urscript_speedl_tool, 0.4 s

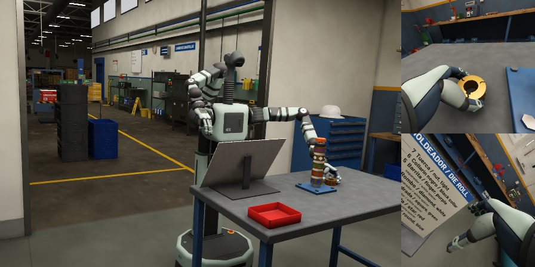R 33 251 1618, 0 100 0, 49 0 -87, 81, tips 13 -10 103, 18 89 104, 3 90 105, -11 90 102. L 754 530 1812, -21 76 -61, -94 0 33, 51, tips 13 -6 105, 20 -70 105, 5 -71 105, -9 -34 52. Base. Camera 546, 1 16 99, 100 -5 0

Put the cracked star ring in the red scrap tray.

speedl(in_tool([0.001, 0.001, 0.000, 0.00, 0.00, 0.00]), a=5) # right
rq_move(0) # right
set_thumb([0.000, 0.000, 0.000]) # right
set_index([0.000, 0.000, 0.000]) # right
set_middle([0.000, 0.000, 0.000]) # right
set_ring([0.000, 0.000, 0.000]) # right
speedl(in_tool([0.022, -0.002, -0.029, -0.02, -0.01, 0.01]), a=5) # left
rq_move(140) # left
set_thumb([0.000, 0.000, 0.000]) # left
set_index([0.000, 0.000, 0.000]) # left
set_middle([0.000, 0.000, 0.000]) # left
set_ring([0.000, -0.003, -0.004]) # left
set_base([0.000, 0.000, 0.000])
